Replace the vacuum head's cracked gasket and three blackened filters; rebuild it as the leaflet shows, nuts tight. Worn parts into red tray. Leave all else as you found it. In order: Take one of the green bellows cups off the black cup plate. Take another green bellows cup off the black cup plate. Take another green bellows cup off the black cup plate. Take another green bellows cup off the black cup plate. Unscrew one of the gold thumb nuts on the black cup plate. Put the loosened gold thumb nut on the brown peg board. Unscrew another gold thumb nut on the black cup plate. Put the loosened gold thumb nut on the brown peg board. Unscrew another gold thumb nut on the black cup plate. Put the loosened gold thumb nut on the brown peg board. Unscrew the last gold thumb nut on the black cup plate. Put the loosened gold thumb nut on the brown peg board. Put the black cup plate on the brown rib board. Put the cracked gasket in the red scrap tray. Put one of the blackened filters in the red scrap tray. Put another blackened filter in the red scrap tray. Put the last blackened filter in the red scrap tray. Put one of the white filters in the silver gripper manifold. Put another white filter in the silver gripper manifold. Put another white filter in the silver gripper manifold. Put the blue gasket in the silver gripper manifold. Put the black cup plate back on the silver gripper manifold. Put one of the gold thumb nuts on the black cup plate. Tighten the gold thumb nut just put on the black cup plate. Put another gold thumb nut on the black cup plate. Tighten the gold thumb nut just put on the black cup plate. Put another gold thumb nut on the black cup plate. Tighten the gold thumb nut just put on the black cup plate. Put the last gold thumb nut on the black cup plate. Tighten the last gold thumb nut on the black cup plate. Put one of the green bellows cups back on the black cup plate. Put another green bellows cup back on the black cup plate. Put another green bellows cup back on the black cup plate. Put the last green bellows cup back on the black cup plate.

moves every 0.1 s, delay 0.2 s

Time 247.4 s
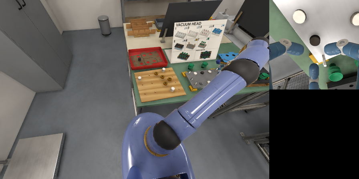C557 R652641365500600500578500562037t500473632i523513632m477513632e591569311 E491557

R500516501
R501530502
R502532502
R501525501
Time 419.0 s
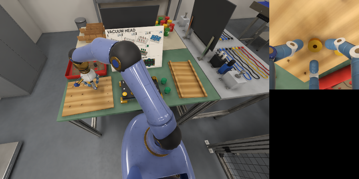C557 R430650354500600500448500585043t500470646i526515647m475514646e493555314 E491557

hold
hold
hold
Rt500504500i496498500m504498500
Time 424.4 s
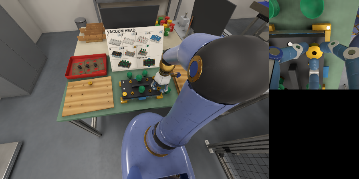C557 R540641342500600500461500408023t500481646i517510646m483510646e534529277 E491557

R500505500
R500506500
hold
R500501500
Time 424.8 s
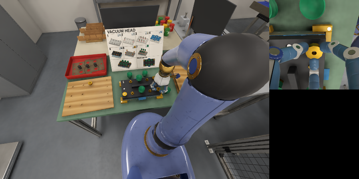C557 R540644342500600500461500408023t500481646i517510646m483510646e535530279 E491557

hold
hold
R501501500500524500500
R501501500500549500500
R500501500500558500500
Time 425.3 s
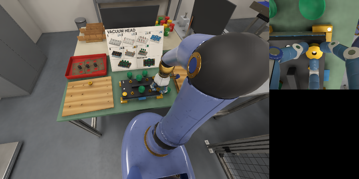C557 R540644342500600500448500414023t500481645i517510646m483510646e535530279 E491557

R500501500500559500500
R500501500500558501500
R501501501500558501500
R501501501500559500500
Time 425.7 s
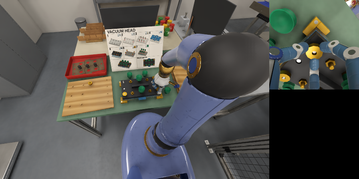C557 R540644342500600500401500484023t500481645i517509646m483510646e535530279 E491557

R500501501500559500500
R500501501500559500500
R501501501500559500500
R501500501500559500500
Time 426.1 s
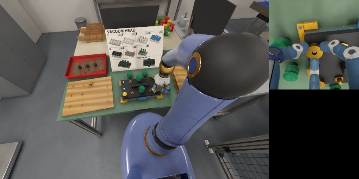C557 R540644342500600500424500566023t500481645i518509646m484510646e534530279 E491557

R501500501501559500500
R501501501501558501500
R501501501500558501500i483495493m515489492
R501500501500559500500
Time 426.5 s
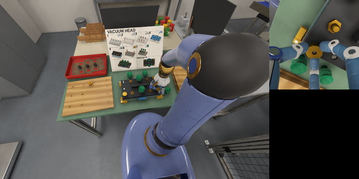C557 R540644342500600501501499600023t500481645i518509646m484510646e534530279 E491557

R501500501500559500500
R501501500501558500500
R501501500501559500500
R501500500500559501500
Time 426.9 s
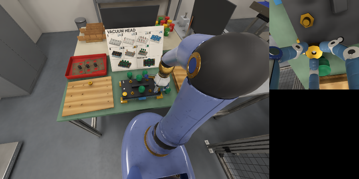C557 R540644342500600500578499563023t500480646i517509646m483509646e534530279 E491557

R501500500500560501500
R501500500500559500500
R501500500500559500500
R501501500500558500500
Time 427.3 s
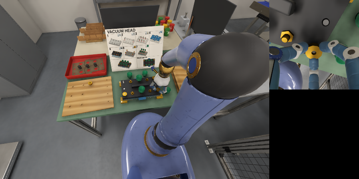C557 R540644342500600500598500480023t500480646i517509646m483509646e534530279 E491557

R501500500500558500500
R500500500501558500500
R500500500501555500500
R500500500500534500500
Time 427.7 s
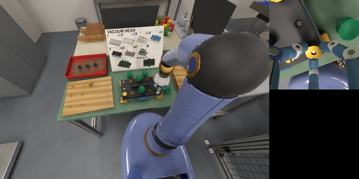C557 R540644342500600500548500412023t500480646i516509646m483509646e534530279 E491557

hold
hold
R500500500500500500500
hold
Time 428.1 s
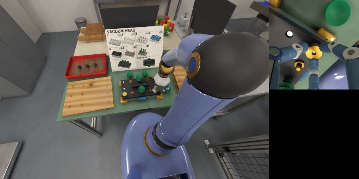C557 R540644342500600500519500402023t500480646i516509646m483509646e534530279 E491557

Rt500509497i488496495m513493493
R500501500500499500500t500503499i496499499m505497498
R501501500500497500500t500499500i501500500m499500500
R500500500500492500500t500499500i501501500m499500500
R500501500500484500500t500498500i502501500m499501500
R500501500500467500500t500498500i502501500m499501500
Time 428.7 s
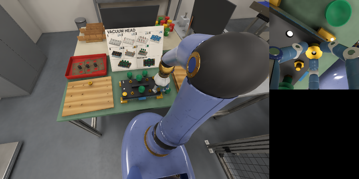C557 R540644342500600500523500403026t500479646i517510646m481510647e534530279 E491557

R500500500500451500500t500497500i502501500m498502500
R500499500500444500500
R500500500500443500500t500500499i502501500m498502500
R500500500500444500500t500499500i502501500
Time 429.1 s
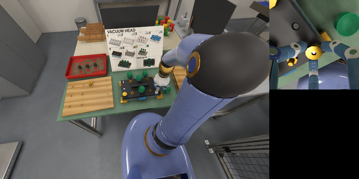C557 R540644342500600500571500430030t500476646i519511646m479511647e534530279 E491557

R500500500500443500500i502501500
R500500501500443500500
R500500501500444500500i501501500
R500499500500443499500
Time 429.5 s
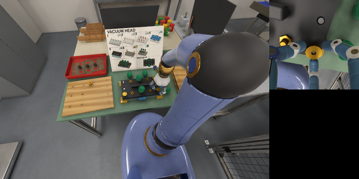C557 R540644342500600500600500507034t500475646i521512646m478512647e534530280 E491557

R500499500500443499500
R500500500500443500500
R501500500500443500500
R501500500500443500500
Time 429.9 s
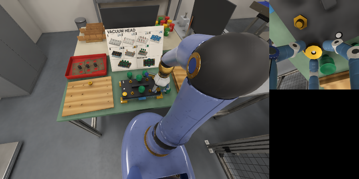C557 R540644342501600500560499580035t500475646i522513646m477512647e534530279 E491557

R500500500499443500500
R500500501499444499500
R500500500500444499500
R500500500500443500500
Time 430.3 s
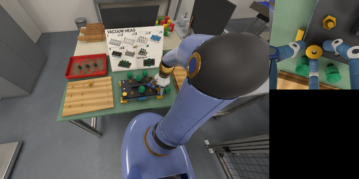C557 R540644342500600500479500598035t500475646i522513646m477512647e534530279 E491557

R500500500500443500500
R500500500500444500500
R500499500500444499500
R500499500500443499500
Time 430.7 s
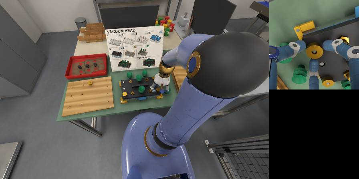C557 R540644342499600500412499548035t500475646i522513646m477512647e534530279 E491557

R499500500500444500500
R500500500500444500500
R500500500500443499500
R500500500500442499500
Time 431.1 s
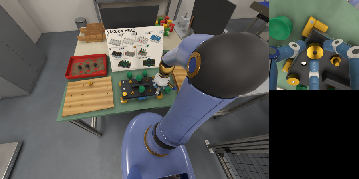C557 R540644342499600500406499466035t500475646i522513646m477512647e534530280 E491557

R500500500500446500500
R500500500500468500500
R500500500500488500500
hold
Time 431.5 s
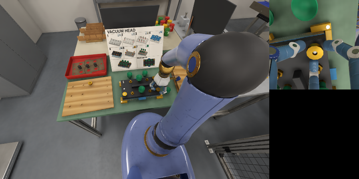C557 R540644343500600500459500409035t500475646i522513646m477512647e534530280 E491557

hold
Rt500502500i498499500m503499500
Rt500504500i496497500m505498500
hold
Rt500504500i496497500m505497500
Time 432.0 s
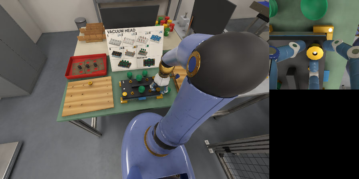C557 R540644343500600500463500407033t500476646i521513646m478512647e534530280 E491557

Rt500504500i496498500m501499499
Rt500504501i499500500
Rt500500499i498499499m503498499
Rt500504498i492495496m510495496
Rt500509495i486491493m516491493
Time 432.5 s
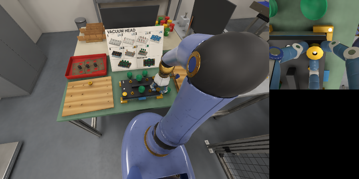C557 R540644343500600500463500407026t500480647i519511647m481511647e534530280 E491557

Rt500510495i485491492m516491492
R500499500500504500500t500508496i488494494m513494494
R501499500500524500500t500507497
R501499500500546500500
R500499500500556500500t500508497i487494494m513493494
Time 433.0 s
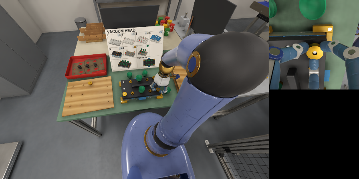C557 R540644342500600500449500414023t500481646i518510646m483510646e535530280 E491557

R500499500500559500500t500509496i485493493m514492493
R500499500500559500500t500511496i483492492m516491492
R500500501500558500500t500511495i482492491
R500500501500559501500
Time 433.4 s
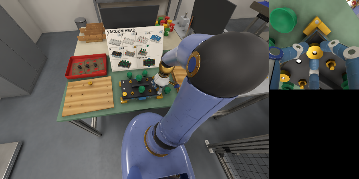C557 R540644342500600500402500483023t500481646i518509646m483509646e534530280 E491557

R500499500500558501500
R500499500500558500500
R500500501500559500500
R500499501501558500500
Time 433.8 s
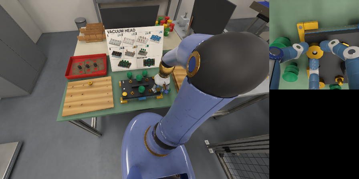C557 R540644342500600500424500565023t500481646i518509646m484509646e534530280 E491557

R500499501501558500500
R500500501500559501500
R500500502500559501500
R500499502500558500500
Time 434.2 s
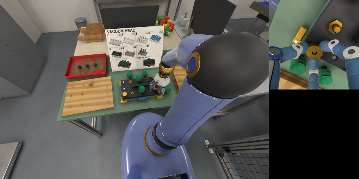C557 R540645342500600500501500600023t500480646i518509646m484509646e534530280 E491557

R500499501501559500500
R500500501501559500500t500513494i483494491m516494492
R500500502501558500500
R500499502500559500500
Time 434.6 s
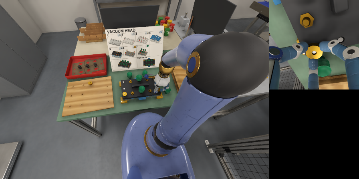C557 R540645342500600500577500563023t500480646i518509646m483508646e534530280 E491557

R501499502500558500500
R501500502501558500500
R501499501501559500500
R501499501501559500500
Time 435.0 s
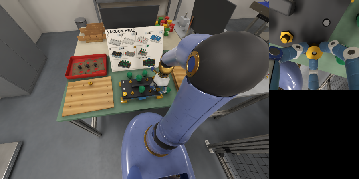C557 R540645342500600499598499481023t500481646i517509646m482508647e534530280 E491557

R501500501501559500500
R501499501501558500500i485492492m518494492
R501499501500555500500
R501499501500534500500
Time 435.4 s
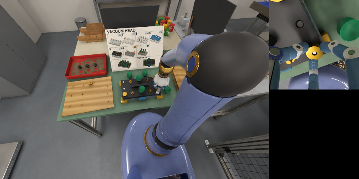C557 R540645342500600500548500412023t500481646i517510646m482509647e534530280 E491557

R501499501500512500500
hold
Rt500511495i483491491m517492491
Rt500508497i487493494m513494494
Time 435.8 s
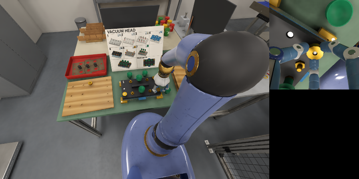C557 R540645343500600499519499402023t500482645i517510646m483510647e534530280 E491557

R501499500500498500500t500503499i496498498m505498498
R501499500500496500500t500499500i501500500m499500500
R501500500501491500500t500499500i501501500m499501500
R501500500501484500500t500498500i501501500m499501500
R501500500500467500500t500498500i502501500m499502500
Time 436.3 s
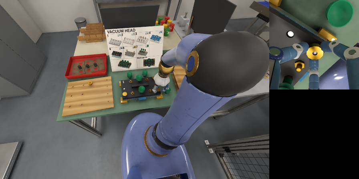C557 R540645343500600500525500403026t500480646i519511647m481510647e534530280 E491557

R500500500500451499500t500496500i503501500m498502500
R500500500500445499500t500498499m499502499
R500499500500443500500t500498500i502501500m498502500
R500500500500443500500m499501500
